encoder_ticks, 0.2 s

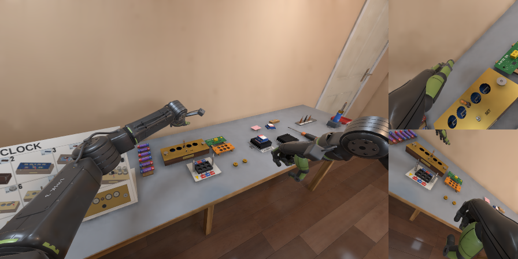R joints 90 59 -74 113 81 -72 25, 480 -197 977, -1 -1 -100, 86 51 -1, 17, tips 17 24 106, 17 70 108, 6 44 74, -10 41 66, -22 39 60. L joints 84 25 -75 59 50 -75 57, 698 208 911, 2 -4 -100, -93 -37 0, 29, tips 57 -104 74, 27 -143 98, 4 -153 103, -17 -142 101, -41 -119 89. Torso joints 335. Base. Camera 111 18 1327, 84 18 -52, 21 -98 0
3070,2719,1210,3339,2971,1230,2334,17,17,24,106,17,70,108,6,44,74,-10,41,66,-22,39,60,3009,2330,1193,2723,2617,1199,2701,29,57,-104,74,27,-143,98,4,-153,103,-17,-142,101,-41,-119,89,335,0,0,2048

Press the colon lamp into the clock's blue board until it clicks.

3070,2719,1210,3338,2971,1230,2334,18,17,24,107,17,70,108,6,44,73,-10,41,66,-21,39,60,2990,2338,1170,2760,2548,1223,2764,31,58,-103,75,27,-143,97,4,-153,102,-17,-145,98,-40,-123,85,335,0,0,2048
